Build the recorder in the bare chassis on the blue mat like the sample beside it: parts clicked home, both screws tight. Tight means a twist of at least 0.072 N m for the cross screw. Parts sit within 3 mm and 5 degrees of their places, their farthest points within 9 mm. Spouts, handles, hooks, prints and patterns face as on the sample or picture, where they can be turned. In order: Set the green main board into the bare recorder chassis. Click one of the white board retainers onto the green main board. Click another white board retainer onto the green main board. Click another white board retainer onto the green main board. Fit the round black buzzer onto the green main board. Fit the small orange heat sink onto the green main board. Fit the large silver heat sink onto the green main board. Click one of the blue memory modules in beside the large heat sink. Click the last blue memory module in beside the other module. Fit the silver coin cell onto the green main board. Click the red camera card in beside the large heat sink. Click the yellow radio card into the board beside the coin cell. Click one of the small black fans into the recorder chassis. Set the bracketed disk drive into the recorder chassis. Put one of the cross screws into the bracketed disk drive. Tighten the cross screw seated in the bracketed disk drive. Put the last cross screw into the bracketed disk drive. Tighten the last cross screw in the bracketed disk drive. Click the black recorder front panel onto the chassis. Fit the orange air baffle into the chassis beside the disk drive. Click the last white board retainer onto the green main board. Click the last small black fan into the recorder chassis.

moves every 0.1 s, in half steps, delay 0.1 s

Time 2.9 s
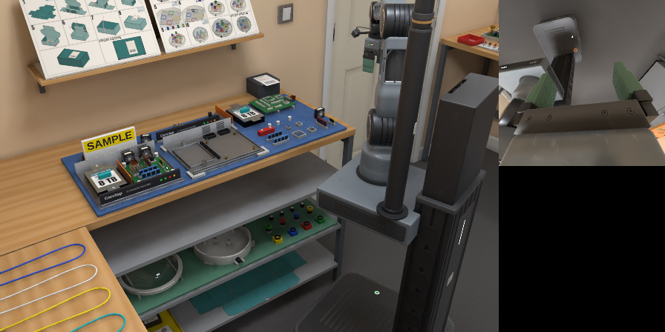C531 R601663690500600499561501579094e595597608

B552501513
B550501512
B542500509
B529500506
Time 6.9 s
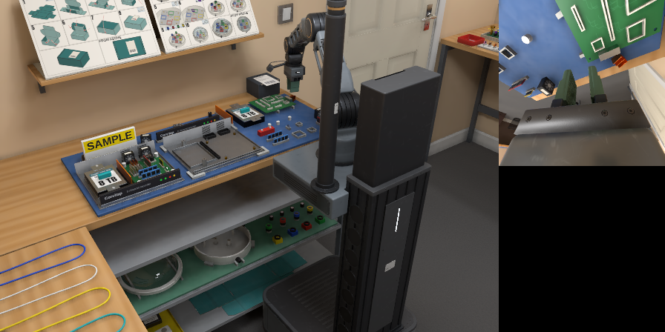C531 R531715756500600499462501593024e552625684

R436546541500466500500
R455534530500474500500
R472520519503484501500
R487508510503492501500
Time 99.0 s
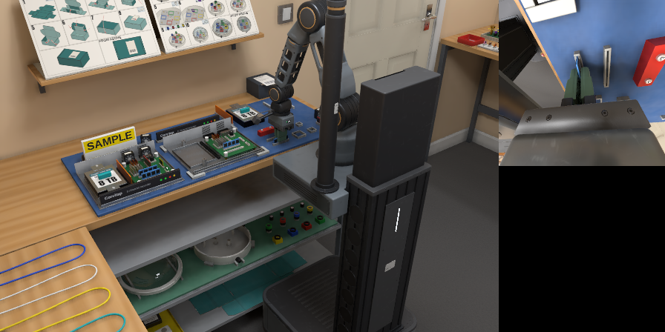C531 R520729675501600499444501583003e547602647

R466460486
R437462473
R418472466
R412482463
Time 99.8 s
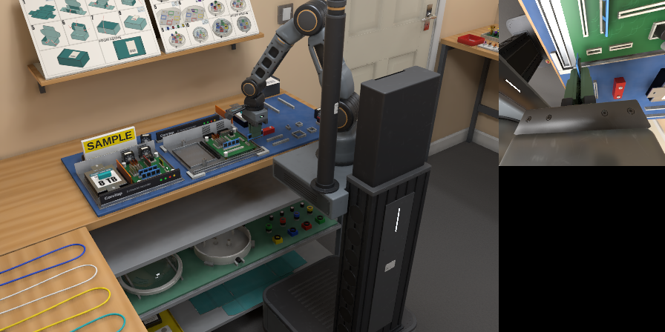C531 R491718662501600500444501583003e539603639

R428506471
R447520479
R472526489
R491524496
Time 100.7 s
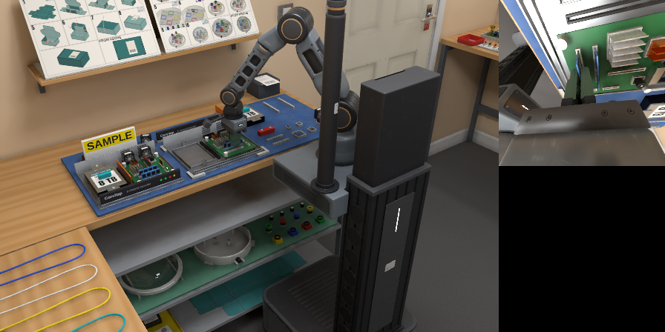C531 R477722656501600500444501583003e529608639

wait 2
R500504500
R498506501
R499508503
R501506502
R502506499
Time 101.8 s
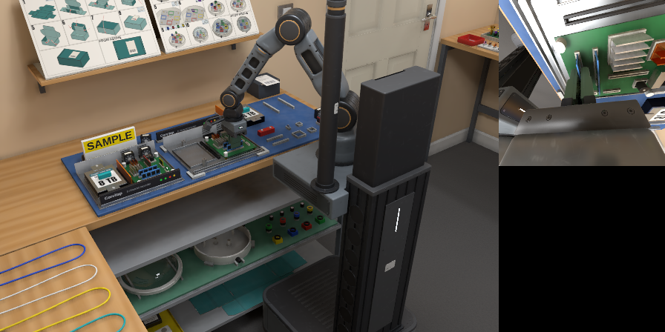C531 R477725656501600500444501583003e528609639

R500504500
R500510500
R500514500
R500520500
R500524500
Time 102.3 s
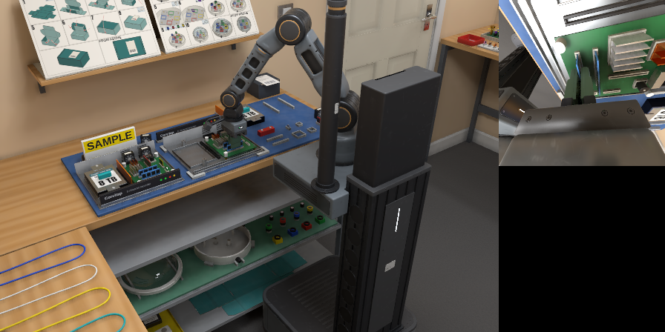C531 R477725656501600500444500583003e527609639

R500530500
hold
hold
R500518500
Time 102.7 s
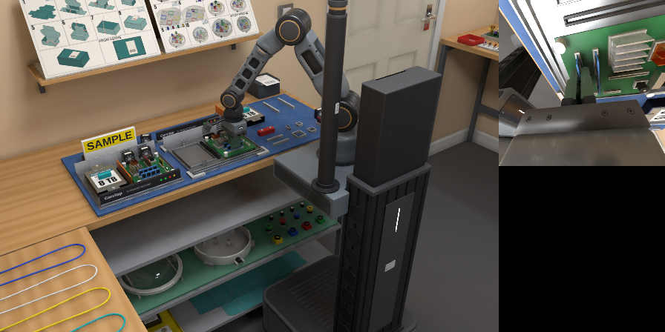C531 R477725656501600500444500583003e527609640

R500508500
R500502500
R500498500
hold
hold
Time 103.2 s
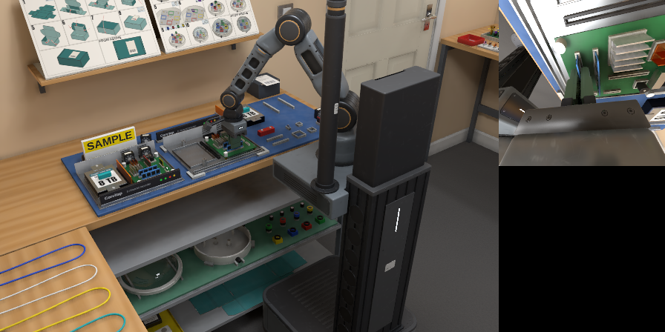C531 R477725656501600500444501583003e528609639

R500498500
hold
R500498500500500500515
hold
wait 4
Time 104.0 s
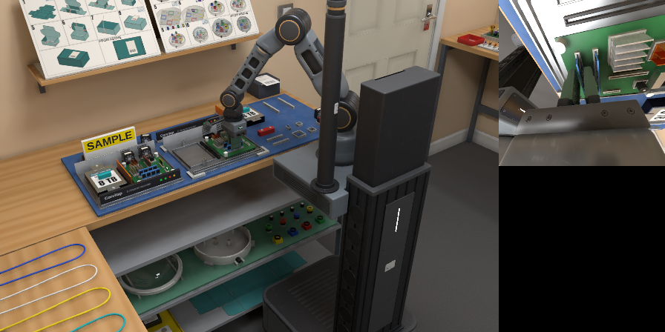C531 R477725656501600500444501583018e528609639

hold
hold
R503482501
R506464506500502500506
R520462518500516500500
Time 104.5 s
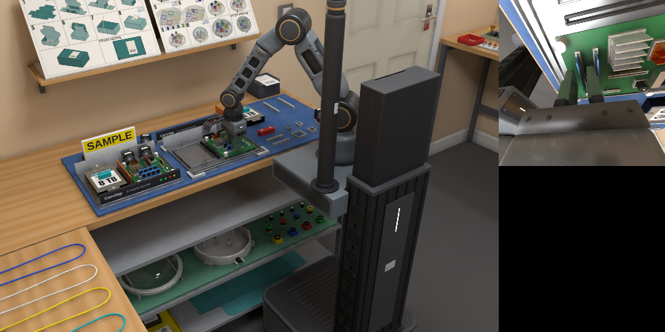C531 R478722656501600500444501583018e530607639

R537472534500534500500
R555488548500548500500
R567500560500556500500
R572506564500560500500
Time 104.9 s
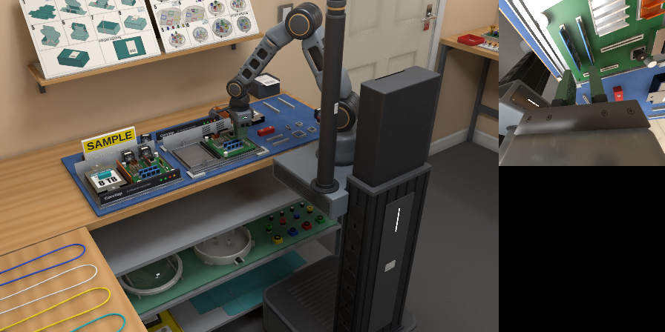C531 R487718665501600500469501595024e538604641

R572508564500562500500
R572506564502562499500
R573506566501562497500
R573508566500562500500
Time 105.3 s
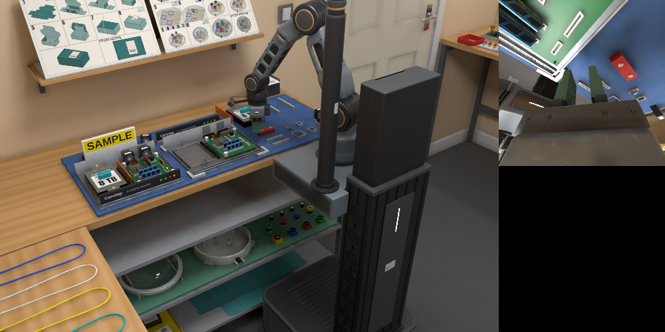C531 R502719679501600499516500599024e544603646

R572508564500560500500
R572506564502560499500
R572506564501560497500
R567506560501556497500
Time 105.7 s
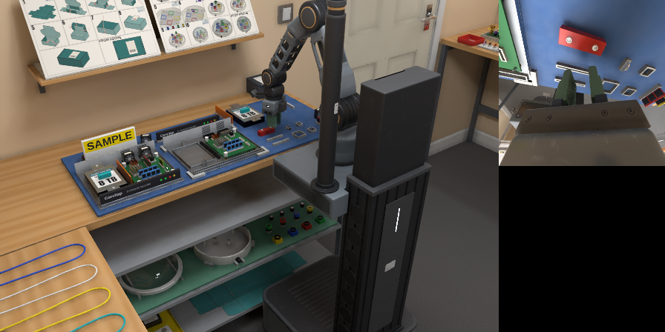C531 R518720693500600499558501581024e550603652

R558506553502550499500
R542504538500536500500
R526504524500522500500
R512502512502510499500
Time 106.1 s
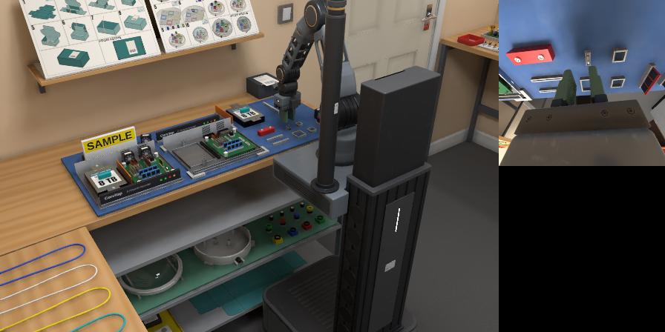C531 R529721702500600499581501559024e553604657

R505500504502504499500
R500500500
hold
hold
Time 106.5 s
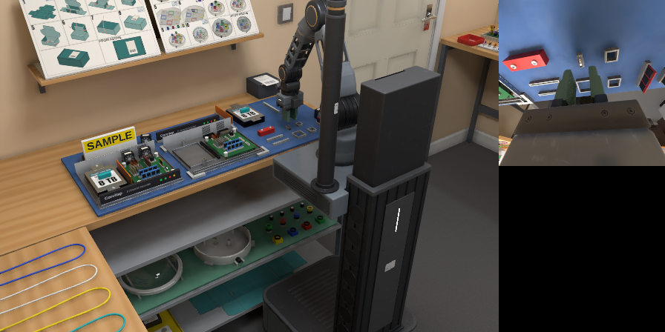C531 R530721703500600499583500556024e553604657

hold
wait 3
R498510504500500500493
R496522505
R496530505
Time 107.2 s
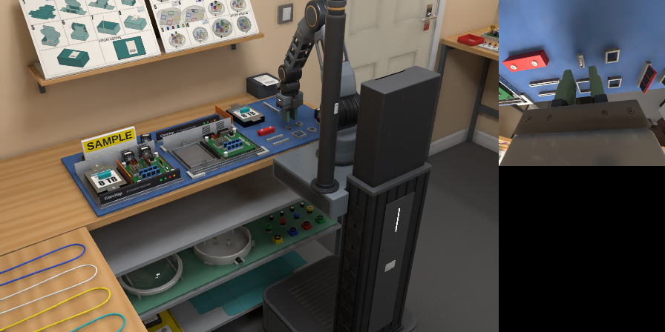C531 R529723704501600499583500556024e552605659

R498530504
R499524503
R499518503
R500510500
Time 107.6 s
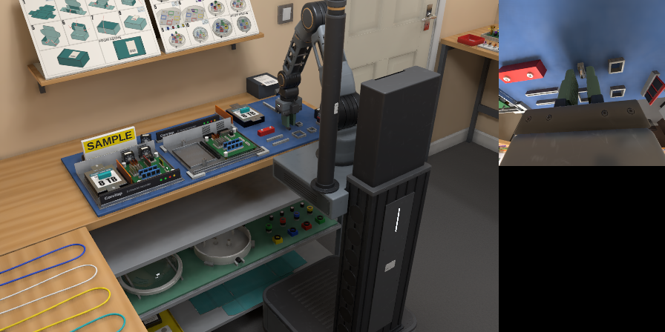C531 R529729704501600499583500556017e550608663

hold
R500500500
R500500500500500500483
hold
R500500500
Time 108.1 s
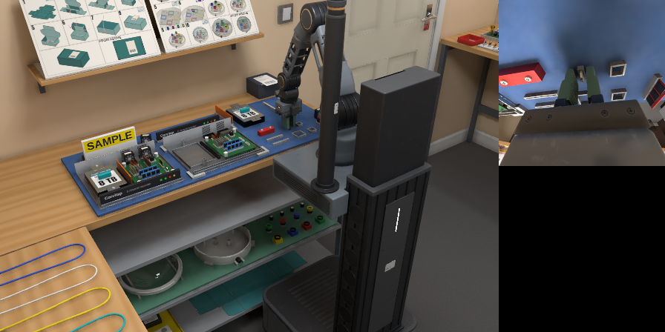C531 R529730704501600499583500556017e549608663

hold
hold
hold
hold
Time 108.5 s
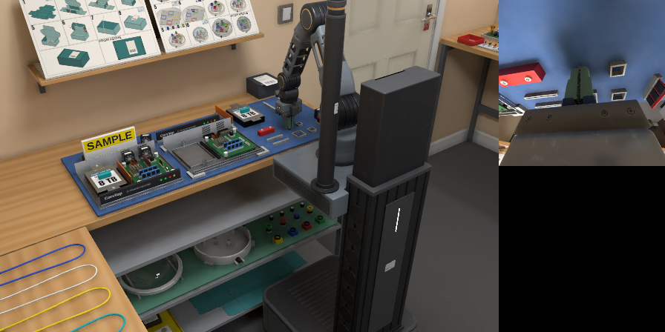C531 R529730704501600499583500556002e549608663

hold
R496480498
R489462490
R465460465
R439468443
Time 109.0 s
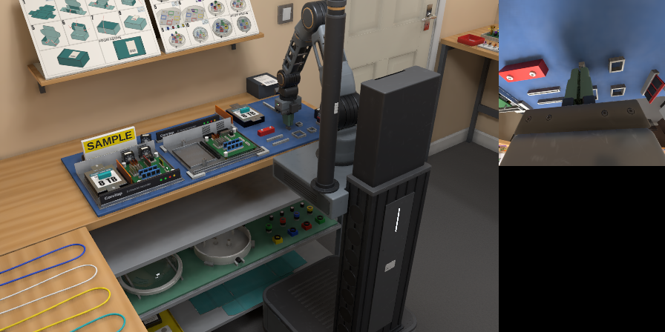C531 R527725703501600500583500556002e550605657

R424476429
R419484425
R419488425
R419490425
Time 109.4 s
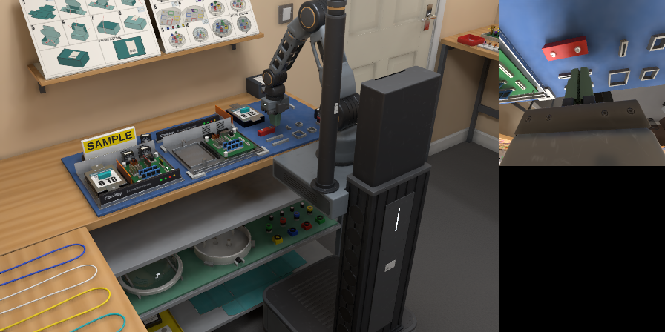C531 R511720687501600500583499556002e546603648

R419490425
R423492428
R434502437
R447516452
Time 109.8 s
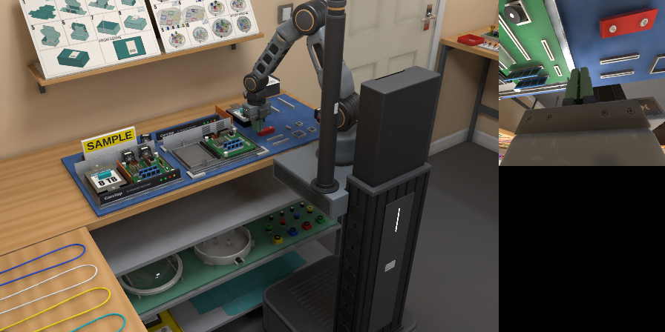C531 R494718672501600500583499556002e540603642

R470526474
R489528490
R497518499
hold
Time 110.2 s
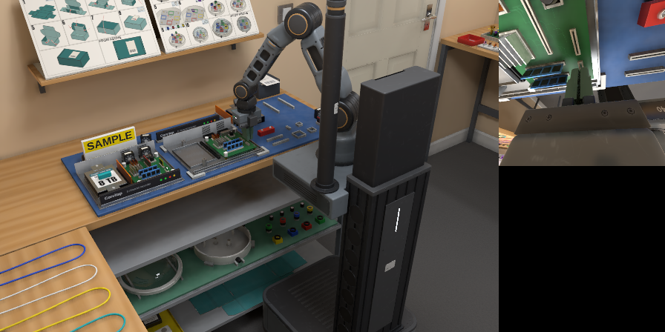C531 R489723667501600500583499556002e534606643

R500500500
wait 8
R500502500
R502506499
R500506500
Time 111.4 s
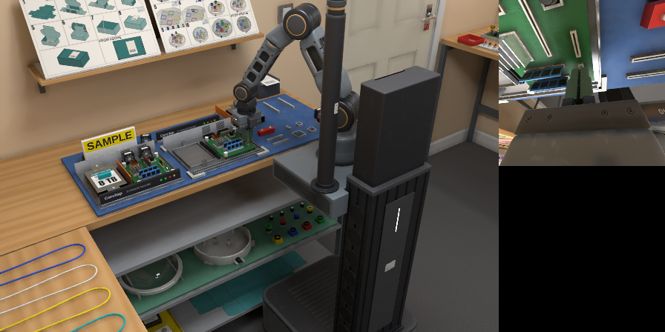C531 R489724667501600500583499556002e534606643

R500506500
R500506500
R500508500
hold
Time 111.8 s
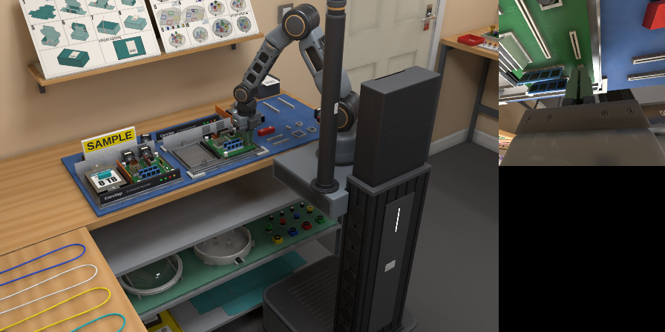C531 R489725667501600500583499556002e533607644

hold
hold
R500504500
R500510500
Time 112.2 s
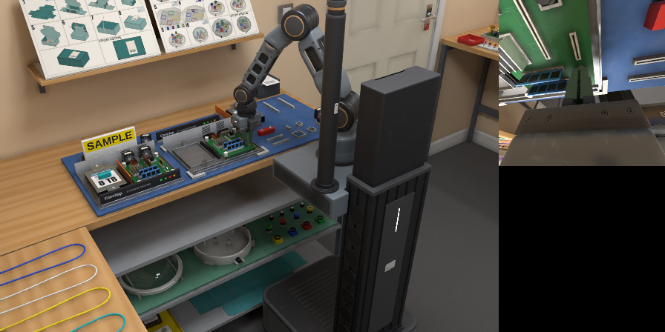C531 R489726667501600500583499556002e533607644

R500512500
R500516500
R500522500
R500526500
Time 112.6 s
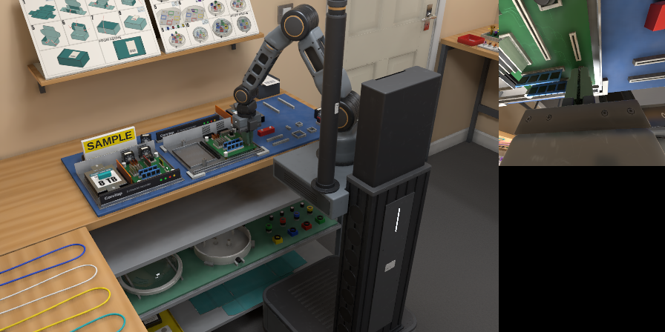C531 R489726667501600500583499556002e532607644

hold
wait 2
R502516499
R502508499
R502502499
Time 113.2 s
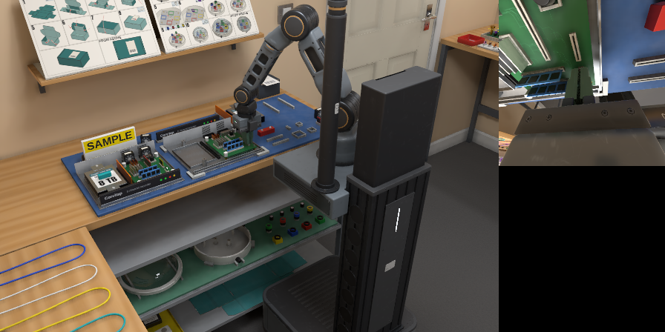C531 R489726667500600500583499556002e533607644

R502498499
R500496500
hold
hold
R500498500498500501515
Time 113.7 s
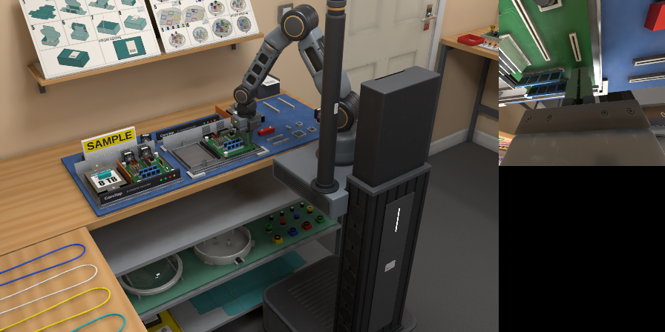C531 R489726667501600500583499556002e533607644

hold
hold
hold
hold
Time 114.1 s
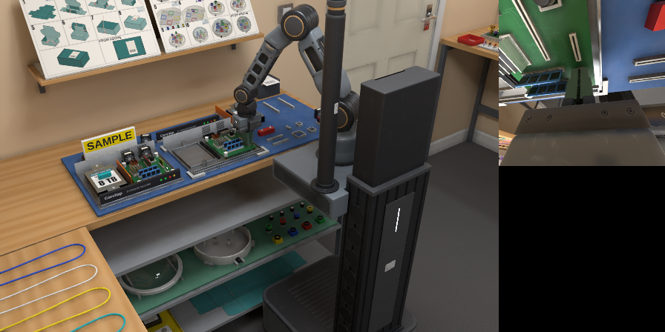C531 R489726667501600500583500556009e533607644

hold
hold
hold
R505482501
R516464507500500500507
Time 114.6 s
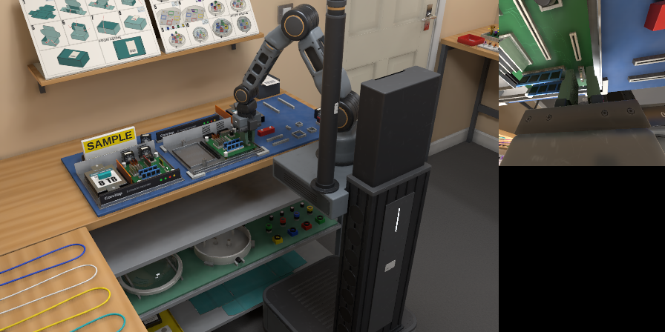C531 R489725667501600499583500556017e534606644

R547464523
R577476537
R594490546
R600498549
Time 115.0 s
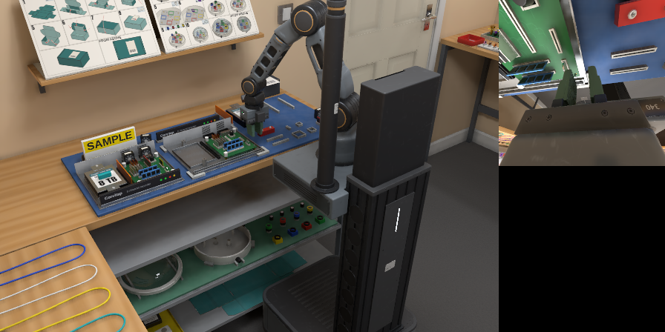C531 R501719673500600499583500556024e545602643

R600500549
R600500549
R601500551
R601500551
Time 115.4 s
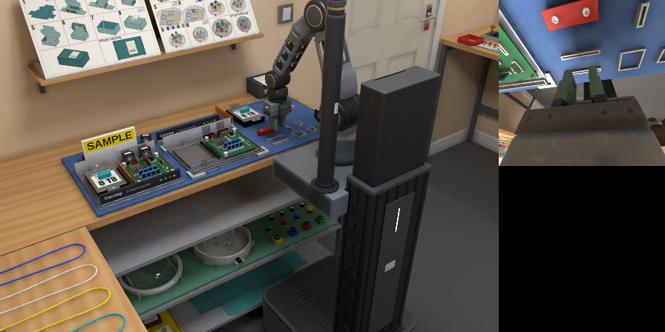C531 R522718683500600499583501556024e554600645

R600500549
R602500548
R603498550
R600498549
